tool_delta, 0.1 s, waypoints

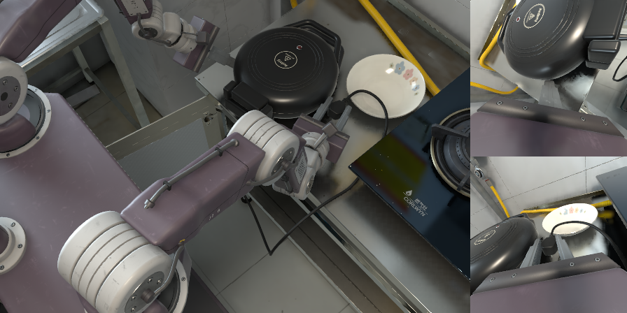R 139 1104 709, 41 36 84, 87 13 -48, 34. L -97 1111 855, 60 79 15, -50 51 -70, 0. Camera 1729, -7 88 47, 100 8 0

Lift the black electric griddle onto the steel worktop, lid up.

R503487501505500501490 L512497501501505502500
